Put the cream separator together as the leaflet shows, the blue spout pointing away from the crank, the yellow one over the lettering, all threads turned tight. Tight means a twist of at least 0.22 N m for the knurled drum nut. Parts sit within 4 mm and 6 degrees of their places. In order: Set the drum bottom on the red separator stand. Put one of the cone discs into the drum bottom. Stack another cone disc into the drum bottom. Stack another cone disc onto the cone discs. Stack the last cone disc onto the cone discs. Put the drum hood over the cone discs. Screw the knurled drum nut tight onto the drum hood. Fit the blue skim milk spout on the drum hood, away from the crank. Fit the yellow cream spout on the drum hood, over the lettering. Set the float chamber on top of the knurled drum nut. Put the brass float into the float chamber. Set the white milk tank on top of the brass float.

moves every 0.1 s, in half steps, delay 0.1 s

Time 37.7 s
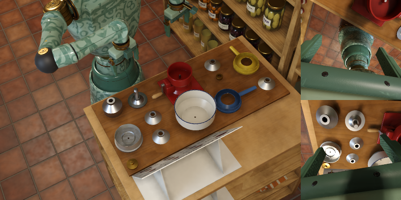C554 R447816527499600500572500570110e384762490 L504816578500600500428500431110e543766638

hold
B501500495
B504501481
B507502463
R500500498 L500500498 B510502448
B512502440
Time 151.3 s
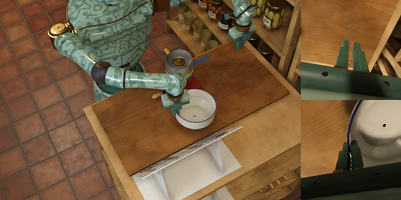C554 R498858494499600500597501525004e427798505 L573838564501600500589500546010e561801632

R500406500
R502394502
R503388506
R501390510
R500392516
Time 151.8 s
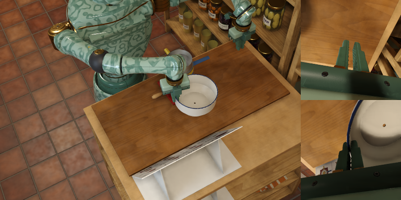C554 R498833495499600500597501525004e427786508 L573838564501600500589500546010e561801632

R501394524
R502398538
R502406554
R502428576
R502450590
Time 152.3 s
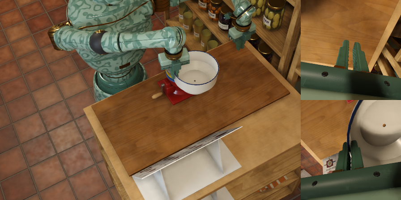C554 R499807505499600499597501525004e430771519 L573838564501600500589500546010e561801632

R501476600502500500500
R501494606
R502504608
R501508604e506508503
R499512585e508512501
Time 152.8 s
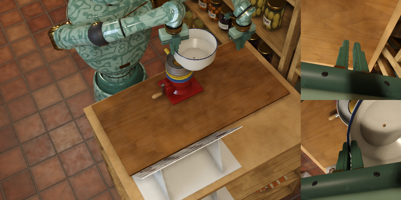C554 R499804533498600499597502525004e429764524 L573838564501600500589500546010e561801632

R500514558
R499510530
R499502510
R500496500
R500496500502500498500
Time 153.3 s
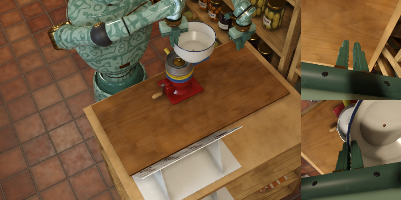C554 R499806544498600499597502525004e431766525 L573838564501600500589500546010e561801632

R496496500
R479498494502500496500
R458500486501500494500
R438500481501500494500
R429504479501500494500
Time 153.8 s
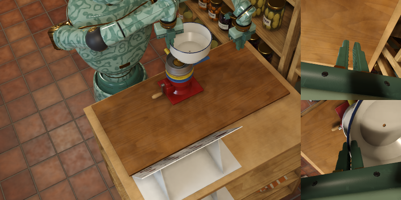C554 R491807541501600500597499525004e424766515 L573838564501600500589500546010e561801632

R444516484
R465528492502500498500
R484528498
R496522500500500498500
R500510500
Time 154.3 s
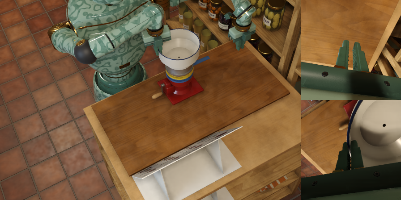C554 R482813539503600500597497525004e416771506 L573838564501600500589500546010e561801632

hold
hold
R498498502500500500514 L498498502500500500540
L498498502500500500540
L500498500500500500540
R500500500 L500498500500500500540
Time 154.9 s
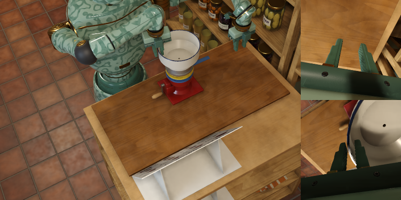C554 R482814539503600500597497525018e417771507 L573838564501600500589500546048e561801632

L500500500500500500540
L498500502500500500512
L498498502
hold
hold
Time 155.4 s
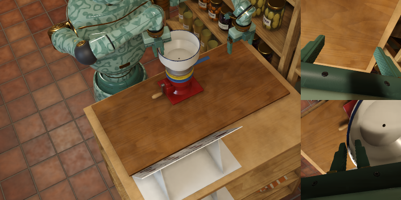C554 R482814539503600500597497525018e417771506 L573838564500600500589500546099e561801632

hold
R498494502
R498474500
R498454500
R495450494
R488454483
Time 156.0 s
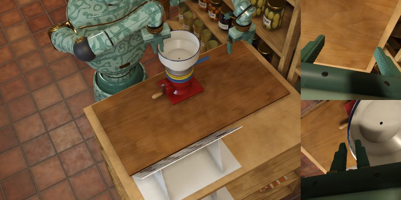C554 R482807539503600500597497525018e416768508 L573838564500600500589500546099e561801632

R473456453
R456458424500500502540
R444458407500500504540
R444460405500500504540e440484482
R453468421498500502540
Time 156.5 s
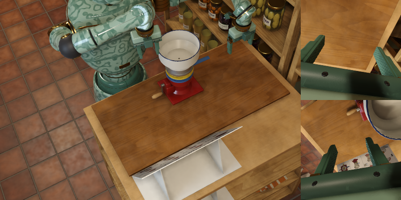C554 R472796521502600501597498525072e404761506 L573838564500600500589500546099e561801632

R466480443498500502524
R483488472
R495496492
hold
hold
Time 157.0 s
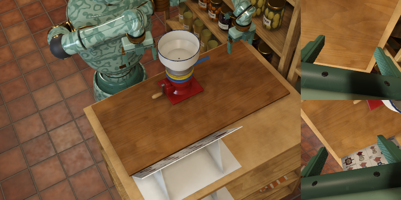C554 R466792511501600500597499525100e397758504 L573838564500600500589500546099e561801632

hold
hold
hold
hold
hold
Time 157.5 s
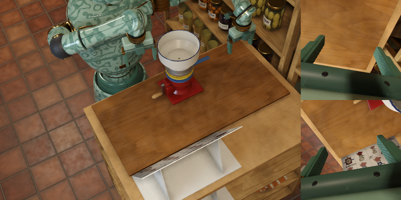C554 R466792511500600500597500525100e397758504 L573838564500600500589500546099e561801632

hold
hold
hold
hold
hold
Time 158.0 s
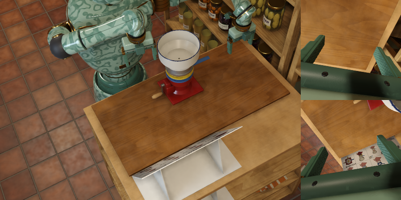C554 R466792511500600500597500525100e397758504 L573838564500600500589500546099e561801632

done
